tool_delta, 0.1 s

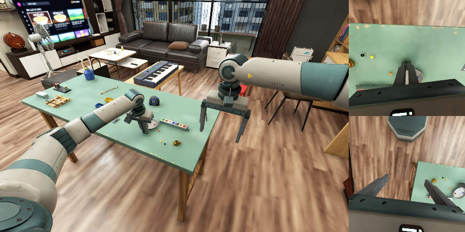R 174 432 451, 0 100 0, -90 0 44, 128. L -167 631 676, 6 98 20, -96 0 28, 9. Camera 1448, 0 61 79, 100 0 0

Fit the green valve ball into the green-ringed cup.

R500500500500500500500 L499500497500500500497
